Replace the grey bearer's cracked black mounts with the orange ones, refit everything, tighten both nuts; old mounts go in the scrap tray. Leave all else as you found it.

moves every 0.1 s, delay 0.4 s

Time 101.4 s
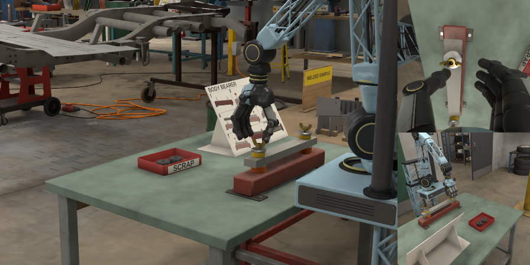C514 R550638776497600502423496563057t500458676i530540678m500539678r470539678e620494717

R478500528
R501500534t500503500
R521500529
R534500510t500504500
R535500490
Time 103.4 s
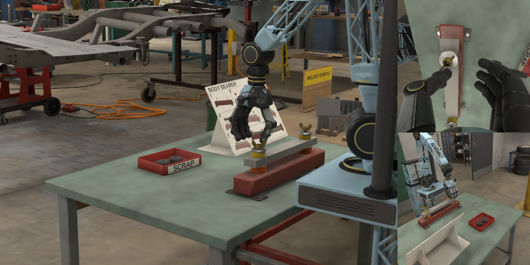C514 R550638777496600503423496563055t500461675i530540678m500540678r470539678e617495718

R480501529
R503500534t500502500
R522500528t500503500
R534500508t500503500
R535500488t500501501
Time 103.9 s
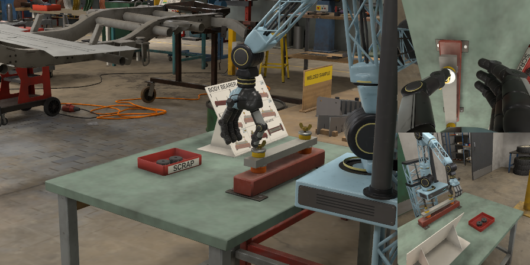C514 R539639771497600503422496563061t500455676i530540678m500540678r470539678e614495717

R520500471
R500500465
R478501474t500497501
R466501490t500497500
R468501513
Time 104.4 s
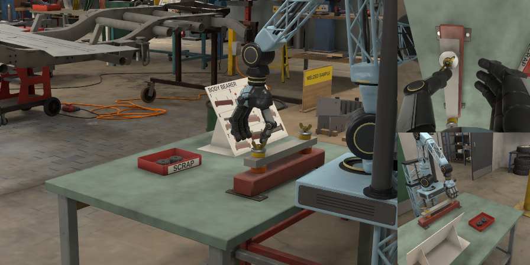C514 R550639777496600503423496563055t500461676i530540678m500540678r470539678e617495718

R481500529
R504500534
R523500527t500504499
R535500508
R535501487t500502500i500498500m500498500r500498500
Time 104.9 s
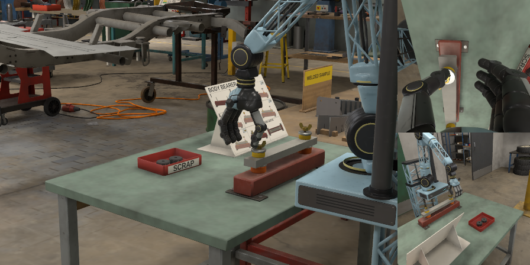C514 R538639772498600503422496563062t500455677i530540678m500540678r470539678e613495717

R518501471t500502500i500495500m500495500r500496500
R501501465t500504500i500497500m500497500
R495501476t500512498i500493499m500493499r500493499
R497500489t500518496i500491498m500491498r500490498
Rt500498501i500499500m500499500r500500501
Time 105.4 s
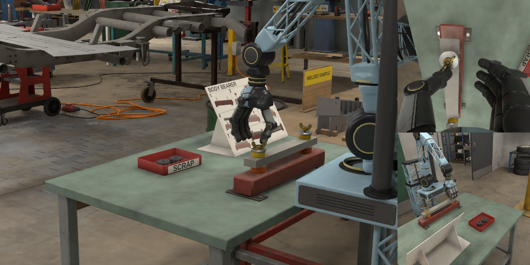C514 R550639776496600503423496563054t500462675i530539678m500539678r470538678e617495718

Rr500503501
Rt500493501
R499500500499500500500t500499501i500499501m500499501r500498500
R502501500500497500500t500501500i500494500m500494500r500493500
R505501500500495500500t500501500i500491500m500491500r500489500
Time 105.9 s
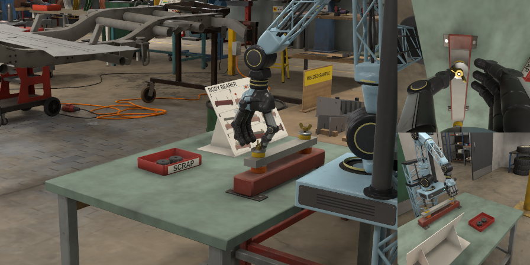C514 R549640768497600503422496563042t500467675i530532677m500532677r470531678e622494716

R506500499500493500500i500489500m500489500r500489500
R505500499500493500500i500495500m500495500r500494500
R504500499500495500500i500495500m500495500r500496500
R504500499500497500500t500505499i500499499m500499499r500498499
R504501498500500500500t500512497i500495498m500495498r500495498
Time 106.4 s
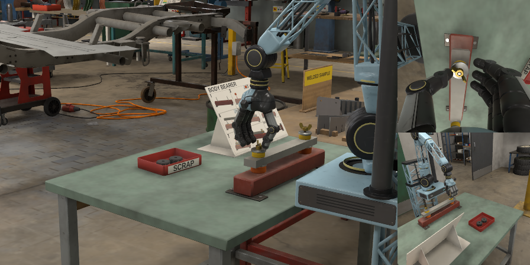C514 R550640768497600502419496559042t500463676i530528678m500528678r470526678e622494716

R503501498500504500500t500504500i500498500m500498500r500499500
R501500499500517500500t500504501
R500500499500530500500t500503501
R500500500500537500500
R500500500500538499500t500505500
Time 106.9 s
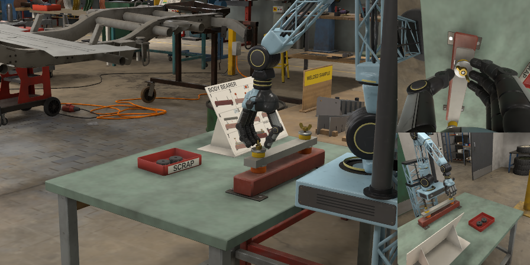C514 R552640767497600502416496554029t500469675i530521677m500521677r470519677e625494716

R500500500500539499500t500502500
R500500500500540500500t500508498i500496499m500495499r500496499
R500500500500541500500t500514495i500493498m500492498r500492498
R500500501500541500500t500517494i500491497m500490497r500491497
R500500501500542500500t500515494i500495498r500494498
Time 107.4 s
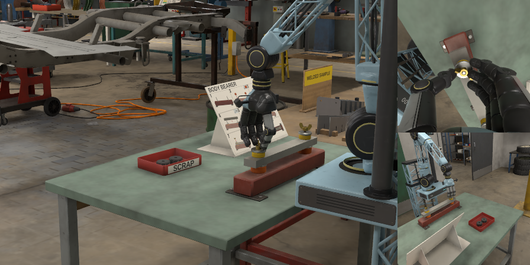C514 R552640767499600504459496591026t500472676i530521678m500522678r470520678e625494716

R500500501500542500500t500514495m500491497r500499499
R500500501500539500500t500512496i500501500m500492497r500502500
R500499501500534500500t500510497i500502501m500492498r500503501
R501500501500522500500m500492498
Ri500500501m500490498r500499501
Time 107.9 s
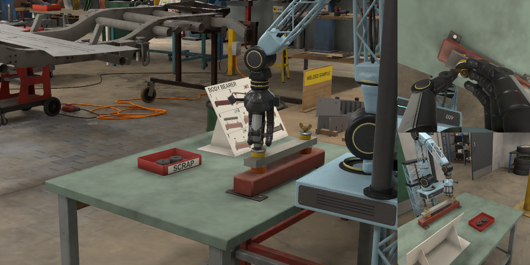C514 R552640767501600504531496595024t500475675i530513675m500522678r470512676e623494716

R501500501500504500500t500510497
hold
R501500501t500509497m500491498r500500499
R501500501500502500500t500508498i500501500m500492498r500501500
R501500501500494500500t500506498i500503500m500494498r500504500
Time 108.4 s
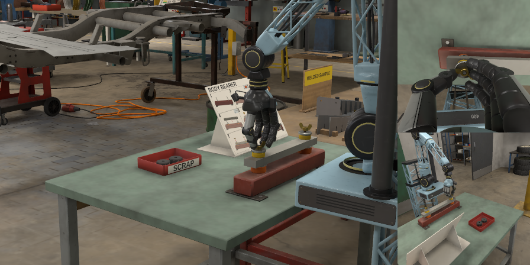C514 R552640767503600503564496577026t500474676i530514676m500523679r470514677e621494716

R501499501499487500500t500503499i500506501m500497498r500507501
R501496501499486500500t500498500i500511502m500504499r500512502
R501492500500487500500t500500501i500507501m500502499r500507501
R500485500500487501500t500496501i500508501m500506500r500508501
R501481501500486500500t500498500i500503500m500502500r500503500
R505482506500488500500t500495500i500505500m500505500r500505500
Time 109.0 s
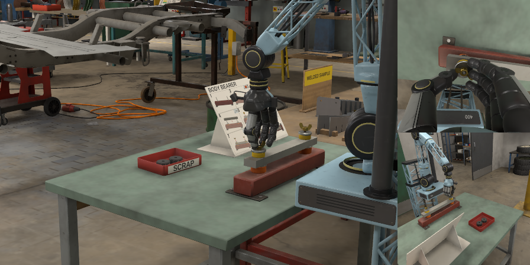C514 R552640767502600503552496585023t500475675i530518677m500521678r470518677e622494716

R511486512500491500500t500493500i500507500m500506500r500507500
R521492524500490500500t500490500i500510500m500509500r500510500
R529498535500487500500t500489500i500511500m500511500r500511500
R534500541500485500500
R535501542500484500500i500505500r500505500
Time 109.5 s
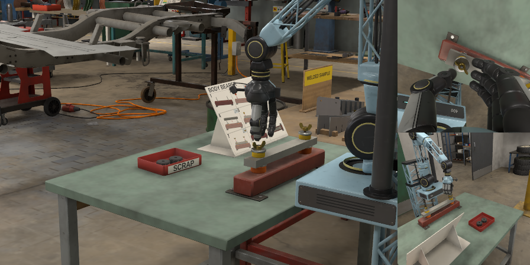C514 R553632769501600504532496595033t500471676i530527678m500527678r470527678e629494714

R535500542500484500500
R535500542501484499500
R535500542501484499500
R535501542501484499500
R535501543501484500500
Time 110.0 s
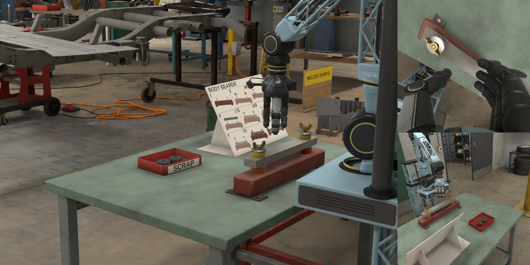C514 R569631788499600503506497600056t500459676i530539678m500539678r470539678e631494715

R535501542501484500500
R534500540501484499500
R530500536501486499500e476504518
R522501527501490500500
R514501517501493500500
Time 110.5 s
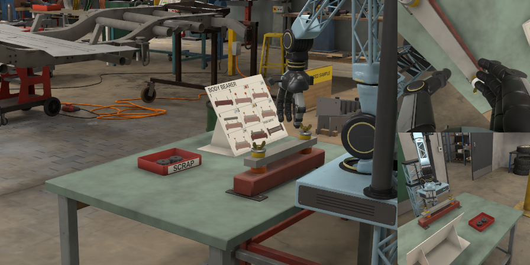C514 R588631811498600503477497597057t500459676i530539678m500539678r470539678e624494720

R508500508
hold
R500500500
hold
hold
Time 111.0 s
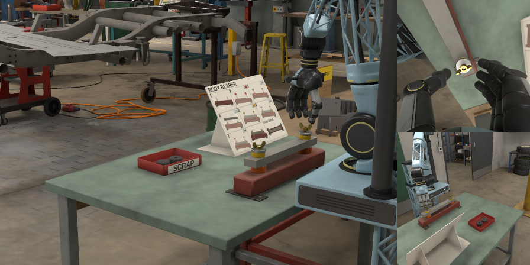C514 R600631825498600503458496591057t500459676i530539678m500539678r470539678e614496728

R501501510
R502503520
R502505528
R503507528
R503512520
R501517508
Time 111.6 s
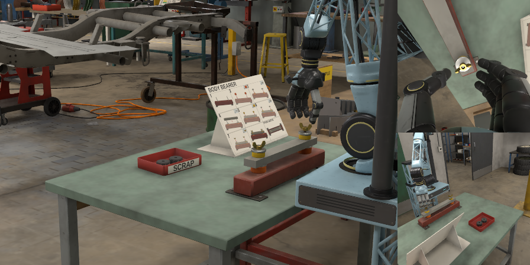C514 R600631827498600504458496591057t500459676i530539678m500539678r470539678e612496730

R500513487501498500500
R496504471501497500500
R482499473501496500500
R467500486500496500500t500498500
R465501509499496500500
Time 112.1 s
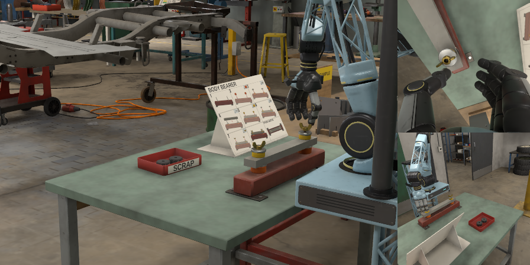C514 R601637838498600503458497591057t500459676i530539678m500539678r470539678e601501741

R475500526499496500500
R498501534500497500500
R517501529500497500500t500503499
R532500511501496501500
R535500491501496501500t500503499
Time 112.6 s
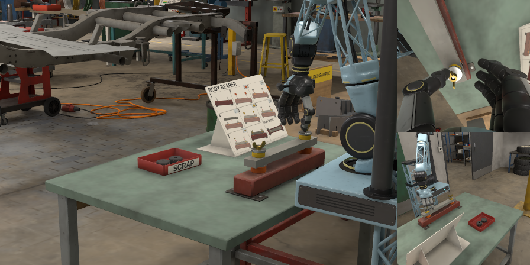C514 R591638830498600504452496587060t500456676i530539678m500539678r470539678e603499736

R521500472501496500500
R502500464500496500500
R480500470500496500500t500497501
R466500486500496500500t500496501
R465500509499496499500e479505507
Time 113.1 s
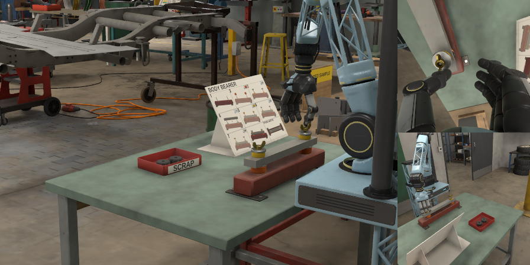C514 R599638839498600503446496584056t500461675i530539678m500539678r470539678e601501743

R476501527499496500500t500499501e471510520
R498501534500496500500
R520500529500497501500t500503500
R532500510500496501500
R534500490501496500500t500502500
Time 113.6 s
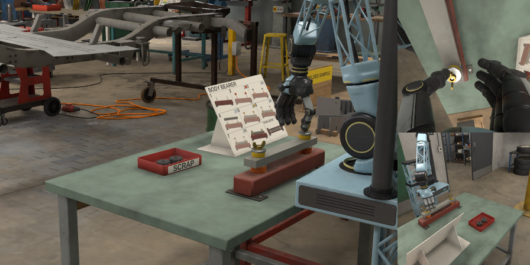C514 R590638829498600503440496580060t500456676i530539678m500539678r470539678e604499736

R520500471501496500500
R502500463500496500500t500498500
R480501471500496500500
R466500487500496500500t500497500
R466500510500496500500t500498500
